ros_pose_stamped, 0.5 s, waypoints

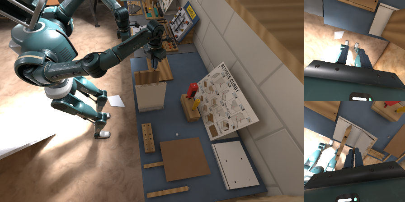R 615 -209 1157, 0 -2 -100, 64 -77 2, 6. L 471 36 1111, -1 1 -100, 3 -100 -1, 34. Base. Camera 508 -777 1712, 9 53 -85, 99 -15 1
right_pose: {position: {x: 0.6154, y: -0.2093, z: 1.1570}, orientation: {x: 0.940, y: 0.342, z: -0.002, w: 0.011}}
right_gripper: {position: 0.0062}
left_pose: {position: {x: 0.4706, y: 0.0364, z: 1.1114}, orientation: {x: -1.000, y: -0.014, z: 0.004, w: 0.003}}
left_gripper: {position: 0.0339}
base: {forward: 0.0000, left: 0.0000, turn_left: 0.000}

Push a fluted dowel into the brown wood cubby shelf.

right_pose: {position: {x: 0.6245, y: -0.1665, z: 1.1299}, orientation: {x: 0.940, y: 0.342, z: 0.000, w: 0.011}}
right_gripper: {position: 0.0002}
left_pose: {position: {x: 0.4704, y: 0.0358, z: 1.1122}, orientation: {x: -1.000, y: -0.011, z: 0.006, w: 0.004}}
base: {forward: 0.0000, left: -0.0001, turn_left: 0.000}
